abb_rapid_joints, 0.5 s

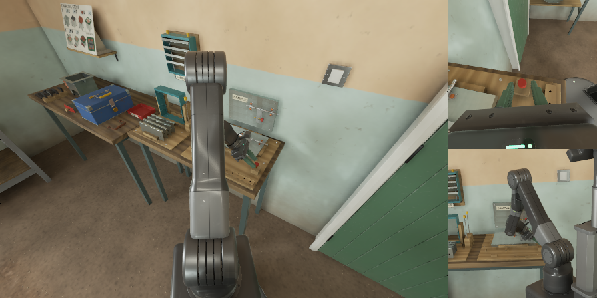R joints 5 52 97 -50 61 146, 487 -230 66, -29 -65 -71, -91 40 0, 36. Torso joints 482. Base. Camera -85 -11 698, 73 -10 -68, -13 -99 0
MoveAbsJ [5.1,52.3,96.7,-50.2,60.8,146.1], vmax, fine, tool0;
g_MoveTo 36.0;
Set_torso [482.1];
Set_base [0.0,0.0,0.0];

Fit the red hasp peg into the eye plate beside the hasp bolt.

MoveAbsJ [6.2,53.2,97.2,-51.7,59.4,146.9], vmax, fine, tool0;
g_MoveTo 0.0;
